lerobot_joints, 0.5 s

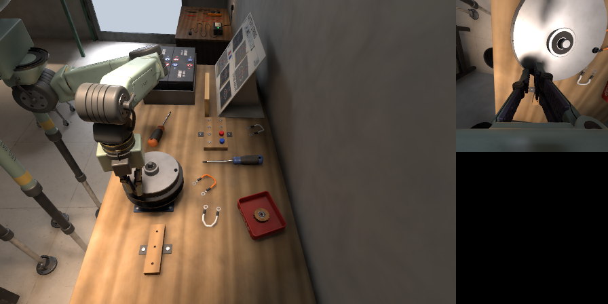R joints 0 104 72 99 73 105 163, 522 -378 118, 0 0 -100, 100 5 0, 8. Torso joints 595. Camera 649 -766 636, 18 66 -73, 98 -19 7
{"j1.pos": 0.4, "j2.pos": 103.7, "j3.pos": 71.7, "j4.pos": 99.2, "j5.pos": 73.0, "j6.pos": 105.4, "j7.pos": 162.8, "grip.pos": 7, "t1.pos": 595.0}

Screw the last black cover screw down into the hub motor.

{"j1.pos": -0.2, "j2.pos": 105.6, "j3.pos": 73.0, "j4.pos": 98.9, "j5.pos": 71.5, "j6.pos": 103.8, "j7.pos": 145.2, "grip.pos": 19, "t1.pos": 595.1}
